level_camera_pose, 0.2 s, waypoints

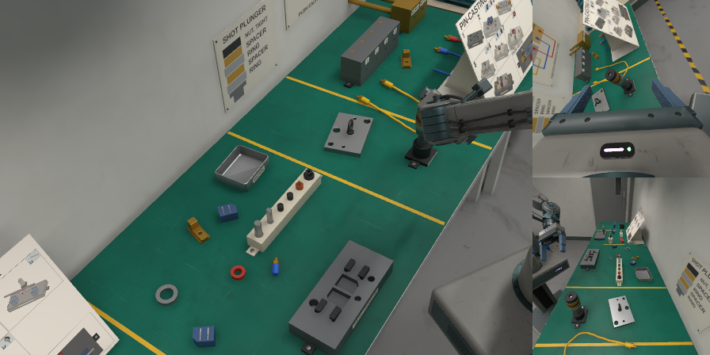R 318 836 971, 29 58 76, 66 45 -59, 110. Base. Camera 1117, -6 72 70, 100 8 0
R579709493529558576566545441110 B500500500

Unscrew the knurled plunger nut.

R580708495530563572548555432110
